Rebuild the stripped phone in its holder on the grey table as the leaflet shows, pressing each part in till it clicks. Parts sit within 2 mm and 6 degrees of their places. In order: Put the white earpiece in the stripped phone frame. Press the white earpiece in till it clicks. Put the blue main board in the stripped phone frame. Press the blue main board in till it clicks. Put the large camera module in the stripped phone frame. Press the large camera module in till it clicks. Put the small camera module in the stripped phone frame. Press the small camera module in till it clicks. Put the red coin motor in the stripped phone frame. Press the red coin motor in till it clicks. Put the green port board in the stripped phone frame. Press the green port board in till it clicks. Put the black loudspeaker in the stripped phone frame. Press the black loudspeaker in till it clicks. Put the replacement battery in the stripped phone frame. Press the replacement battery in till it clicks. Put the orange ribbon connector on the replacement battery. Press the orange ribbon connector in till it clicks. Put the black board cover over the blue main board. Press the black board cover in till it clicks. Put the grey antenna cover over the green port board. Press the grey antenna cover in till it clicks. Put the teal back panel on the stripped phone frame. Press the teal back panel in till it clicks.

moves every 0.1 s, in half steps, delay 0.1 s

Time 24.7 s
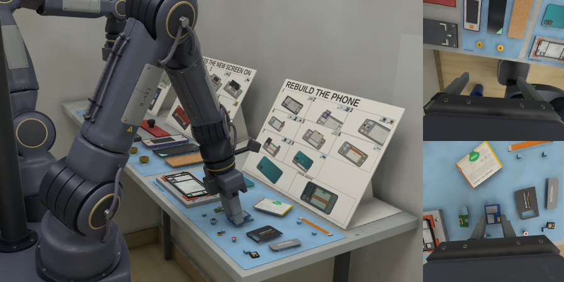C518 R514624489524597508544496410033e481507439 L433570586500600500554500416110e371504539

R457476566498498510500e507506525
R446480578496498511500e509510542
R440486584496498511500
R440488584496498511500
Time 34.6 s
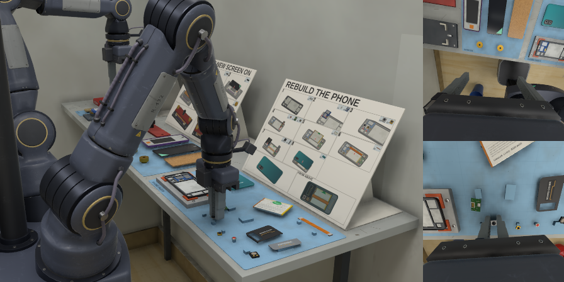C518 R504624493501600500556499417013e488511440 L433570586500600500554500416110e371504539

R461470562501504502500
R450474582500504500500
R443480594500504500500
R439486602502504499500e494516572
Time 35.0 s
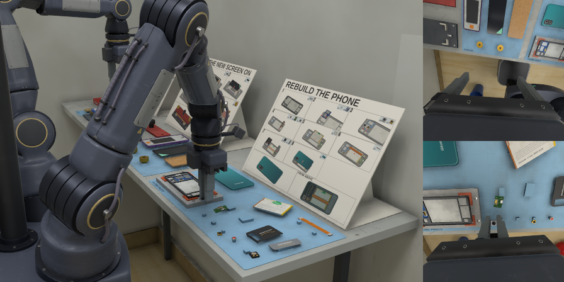C518 R496619507500600499554499416013e485510445 L433570586500600500554500416110e371504539

R441492601503504501500
R441494601
R442498599500504500500
R440502600
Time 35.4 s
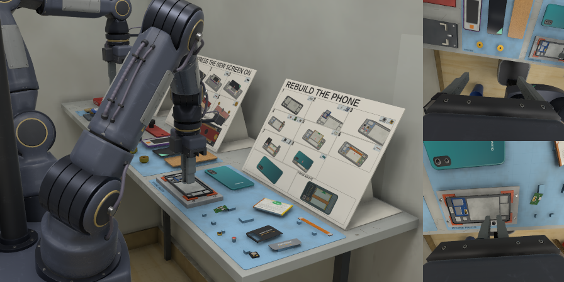C518 R484617528500600500552500414013e483514461 L433570586500600500554500416110e371504539

R446504588502504499500
R457506573
R471510545
R486516519
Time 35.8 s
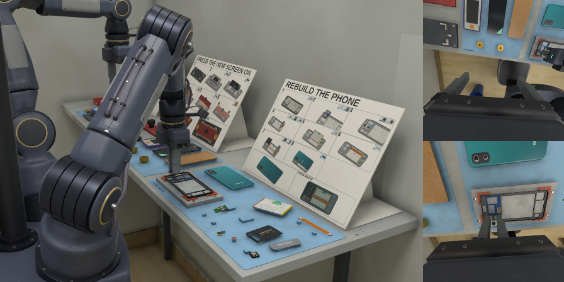C518 R474618546500600500549499413013e478520477 L433570587500600500554500416110e371504539

R497516503500502500500
hold
hold
hold
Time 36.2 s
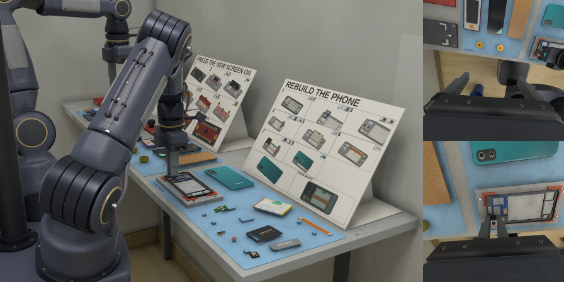C518 R473621547500600499549499413013e477522480 L433570586500600500554500416110e371504539

hold
R500498496
hold
R500498496
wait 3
R501502497
R504506498
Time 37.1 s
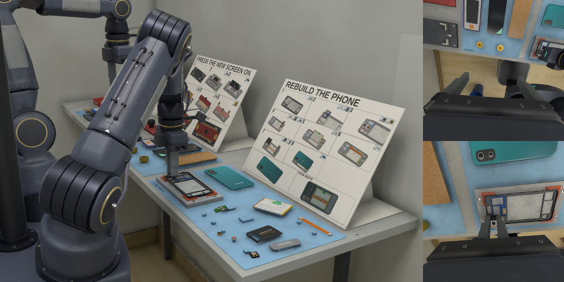C518 R474621547500600499549499413013e477522480 L433570587500600500554500416110e371504539

R504508498
R501504497503500501510
R499502498503500501505
hold
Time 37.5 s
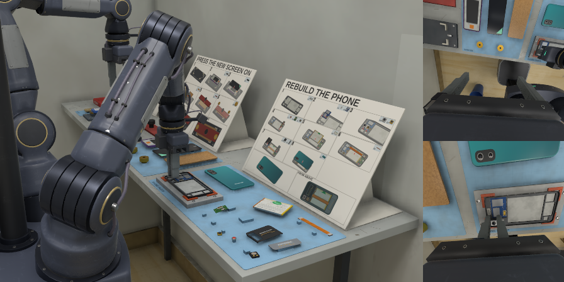C518 R474622547500600500549500413013e478522480 L433570587500600500554500416110e371504539

hold
R498498496
hold
hold
hold
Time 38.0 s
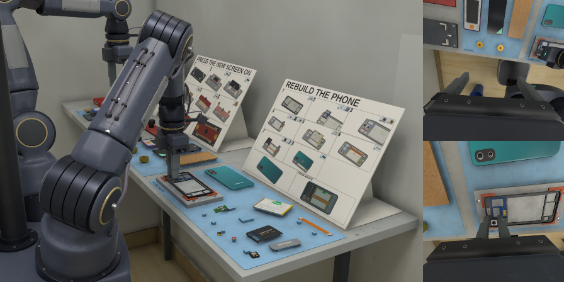C518 R474622547500600500549500413018e478522480 L433570587500600500554500416110e371504539

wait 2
R499496498
R498492496
R494492492
R490496487
R492498491
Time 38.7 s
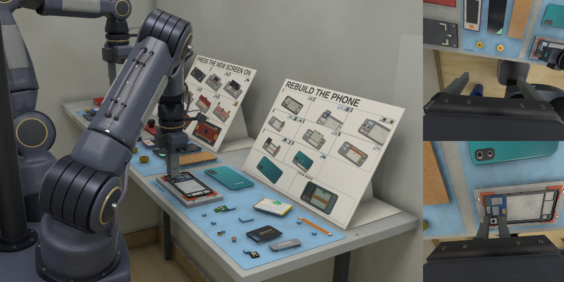C518 R473621546500600500549500413018e478522479 L433570587500600500554500416110e371504539

hold
R498500496
R498500496500500500482
hold
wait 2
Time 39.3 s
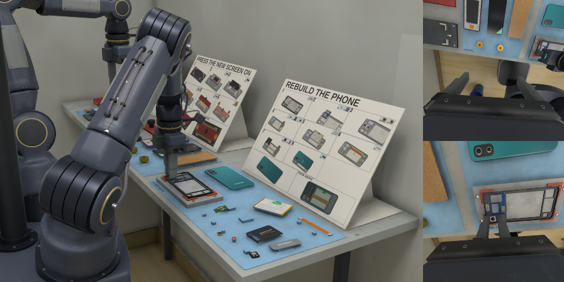C518 R472622546500600500549500413013e477521479 L433570587500600500554500416110e371504539

hold
hold
R501500497
R501506497
R499510498
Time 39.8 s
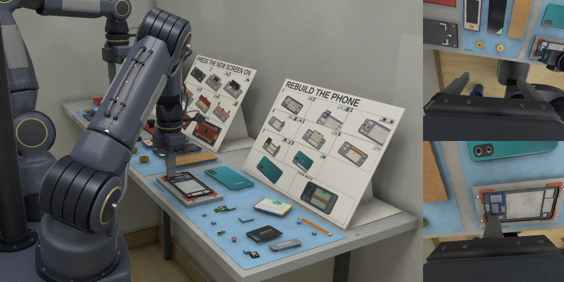C518 R473622546500600500549500413000e477521479 L433570587500600500554500416110e371504539

R499510498
R499512498
hold
hold
hold
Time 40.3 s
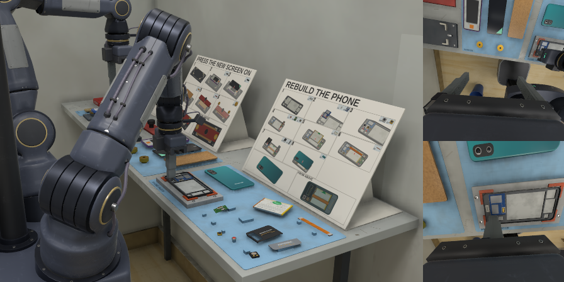C518 R473623546500600501549500413000e477521480 L433570586500600500554500416110e371504539

R498492496
R501474493500500500520
R509468475500504500500
R520474450500510500500
R533484425500514500500
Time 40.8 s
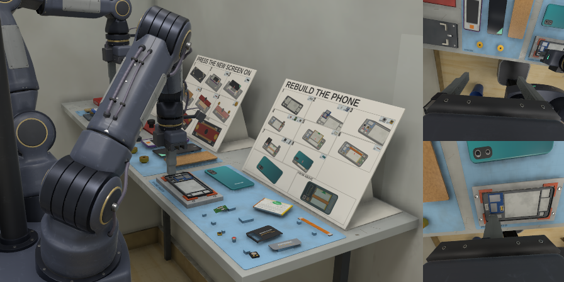C518 R473619544500600500548500412002e477519477 L433570587500600500554500416110e371504539

R540490411500514500500e519470429
R543494403500514500500e520472424
R543496403500514500500
R541498404500514500500
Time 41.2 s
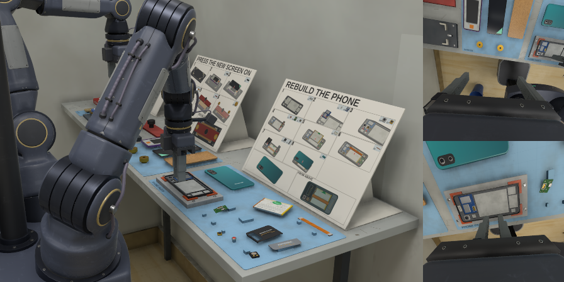C518 R481617527500600500539500408020e480513463 L433570586500600500554500416110e371504539

R541500402500514500500
R541500404500514500500
R543502403497514499500
R542504406497514499500
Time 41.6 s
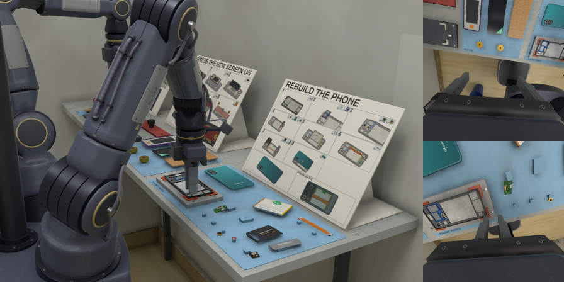C518 R490617508500600501530501404020e481508447 L433570586500600500554500416110e371504539

R543506403500514500500
R542508401500514500500
R540508406500514500500
R532508423498512501500
